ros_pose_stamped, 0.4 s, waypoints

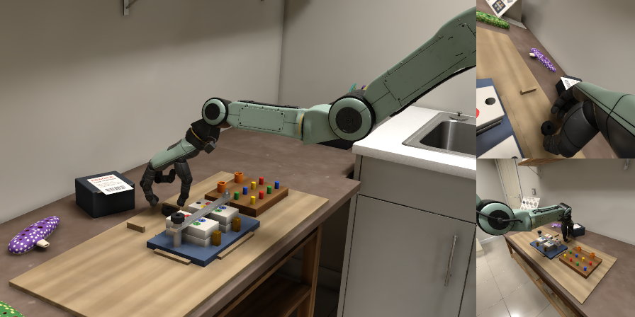R 731 335 855, 0 0 -100, 69 72 0, 48, tips 19 23 148, 31 90 150, 9 90 150, -13 49 80. Base. Camera -459 1140 1477, 71 -62 -33, -64 -76 5
pose: {position: {x: 0.7305, y: 0.3348, z: 0.8553}, orientation: {x: 0.371, y: 0.928, z: 0.000, w: 0.002}}
gripper: {position: 0.0480}
thumb: {thumb_x: 0.0190, thumb_y: 0.0227, thumb_z: 0.1484}
index: {index_x: 0.0306, index_y: 0.0899, index_z: 0.1498}
middle: {middle_x: 0.0086, middle_y: 0.0898, middle_z: 0.1498}
ring: {ring_x: -0.0133, ring_y: 0.0485, ring_z: 0.0797}
base: {forward: 0.0000, left: 0.0000, turn_left: 0.000}

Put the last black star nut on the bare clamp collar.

pose: {position: {x: 0.7309, y: 0.3350, z: 0.8368}, orientation: {x: 0.389, y: 0.921, z: 0.001, w: -0.001}}
gripper: {position: 0.0382}
thumb: {thumb_x: 0.0190, thumb_y: 0.0277, thumb_z: 0.1484}
index: {index_x: 0.0306, index_y: 0.0849, index_z: 0.1498}
middle: {middle_x: 0.0086, middle_y: 0.0848, middle_z: 0.1498}
ring: {ring_x: -0.0133, ring_y: 0.0485, ring_z: 0.0798}
